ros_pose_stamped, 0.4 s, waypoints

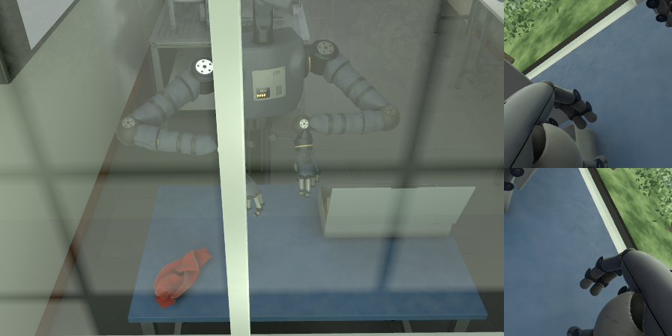R 455 -177 157, 0 0 -100, 90 44 0, 46, tips 15 17 124, 23 77 126, 6 77 125, -10 40 66, -21 39 59. L 421 17 157, 0 0 -100, -99 15 0, 40, tips 15 -19 124, 24 -75 125, 6 -75 125, -10 -40 66, -22 -40 59. Base. Camera 1665 -529 1272, -76 23 -60, 30 96 -2
right_pose: {position: {x: 0.4552, y: -0.1772, z: 0.1572}, orientation: {x: -0.531, y: -0.847, z: 0.002, w: 0.001}}
right_gripper: {position: 0.0456}
right_thumb: {thumb_x: 0.0148, thumb_y: 0.0165, thumb_z: 0.1244}
right_index: {index_x: 0.0235, index_y: 0.0772, index_z: 0.1257}
right_middle: {middle_x: 0.0059, middle_y: 0.0770, middle_z: 0.1254}
right_ring: {ring_x: -0.0098, ring_y: 0.0403, ring_z: 0.0662}
right_little: {little_x: -0.0213, little_y: 0.0393, little_z: 0.0593}
left_pose: {position: {x: 0.4215, y: 0.0175, z: 0.1574}, orientation: {x: 0.654, y: -0.757, z: 0.000, w: 0.001}}
left_gripper: {position: 0.0404}
left_thumb: {thumb_x: 0.0152, thumb_y: -0.0193, thumb_z: 0.1242}
left_index: {index_x: 0.0238, index_y: -0.0747, index_z: 0.1254}
left_middle: {middle_x: 0.0062, middle_y: -0.0746, middle_z: 0.1250}
left_ring: {ring_x: -0.0099, ring_y: -0.0404, ring_z: 0.0659}
left_little: {little_x: -0.0218, little_y: -0.0395, little_z: 0.0589}
base: {forward: 0.0000, left: 0.0000, turn_left: 0.000}

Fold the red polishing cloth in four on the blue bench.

right_pose: {position: {x: 0.4549, y: -0.1776, z: 0.1572}, orientation: {x: -0.531, y: -0.847, z: 0.001, w: 0.001}}
right_thumb: {thumb_x: 0.0149, thumb_y: 0.0163, thumb_z: 0.1244}
right_index: {index_x: 0.0234, index_y: 0.0774, index_z: 0.1257}
right_middle: {middle_x: 0.0059, middle_y: 0.0771, middle_z: 0.1253}
right_ring: {ring_x: -0.0098, ring_y: 0.0403, ring_z: 0.0663}
right_little: {little_x: -0.0209, little_y: 0.0388, little_z: 0.0586}
left_pose: {position: {x: 0.4215, y: 0.0173, z: 0.1577}, orientation: {x: 0.652, y: -0.758, z: 0.000, w: 0.000}}
left_gripper: {position: 0.0401}
left_thumb: {thumb_x: 0.0153, thumb_y: -0.0190, thumb_z: 0.1242}
left_index: {index_x: 0.0237, index_y: -0.0744, index_z: 0.1247}
left_middle: {middle_x: 0.0062, middle_y: -0.0747, middle_z: 0.1249}
left_ring: {ring_x: -0.0099, ring_y: -0.0406, ring_z: 0.0659}
left_little: {little_x: -0.0215, little_y: -0.0396, little_z: 0.0586}
base: {forward: 0.0005, left: 0.0000, turn_left: -0.210}
